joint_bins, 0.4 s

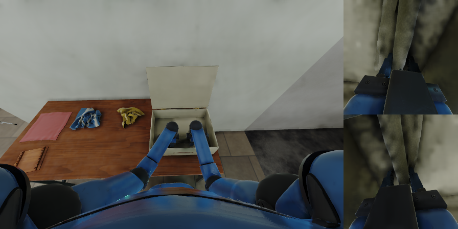R joints -8 4 95 0 -98 -82, 457 -166 31, 0 0 -100, 100 -1 0, 44. L joints -32 14 81 0 -95 -58, 455 -21 28, 0 0 -100, -100 1 0, 43. Torso joints 740. Base. Camera 104 -3 858, 60 -2 -80, -4 -100 0

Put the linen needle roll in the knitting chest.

127 124 133 128 127 129 120 126 125 132 128 127 130 116 128 128 128 128
